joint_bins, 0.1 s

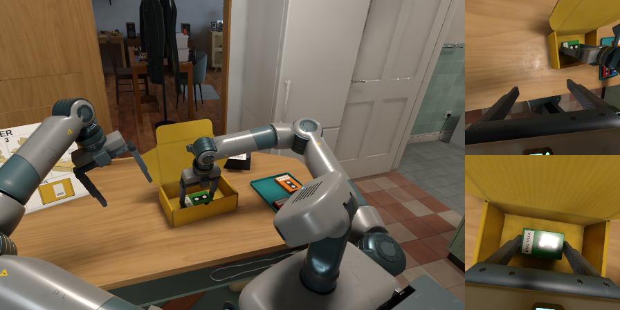R joints 111 18 -101 98 -89 81 -97, 653 -28 926, 31 -2 -95, -6 -100 0, 107. L joints 116 47 -83 91 -56 100 -131, 570 231 1110, -2 -34 -94, -8 -94 34, 128. Torso joints 544. Base. Camera -177 358 1631, 73 -47 -49, -52 -85 5

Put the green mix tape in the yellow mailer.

128 128 128 128 128 128 128 194 128 128 128 128 128 128 128 255 128 128 128 128
